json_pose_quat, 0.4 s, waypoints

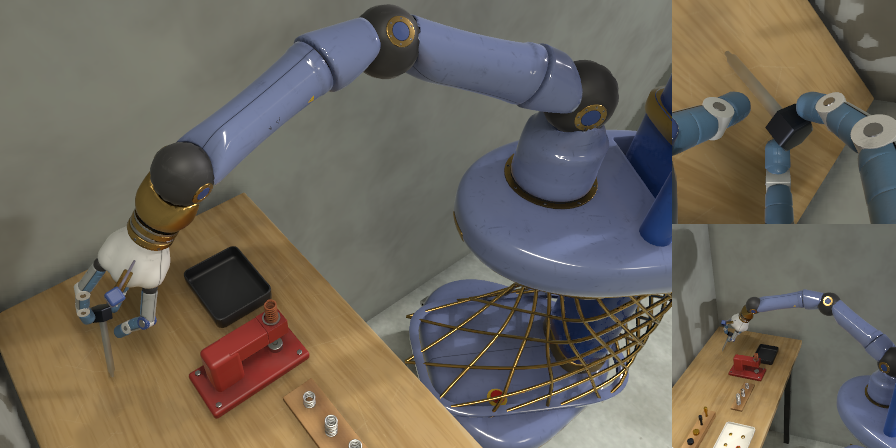R 787 221 102, 56 15 -81, 64 -71 31, 34, tips 0 -33 147, 20 6 150, -20 6 150. Camera 526 709 771, -8 -67 -74, -99 12 0
{"arm": {"position": [0.787, 0.221, 0.102], "rotation": [0.046, 0.873, 0.380, 0.303], "gripper": 0.034, "thumb": [0.000, -0.033, 0.147], "index": [0.020, 0.006, 0.150], "middle": [-0.020, 0.006, 0.150]}}

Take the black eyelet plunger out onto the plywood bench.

{"arm": {"position": [0.776, 0.207, 0.078], "rotation": [-0.037, 0.941, 0.189, 0.278], "gripper": 0.019, "index": [0.005, 0.004, 0.145], "middle": [-0.005, 0.004, 0.145]}}
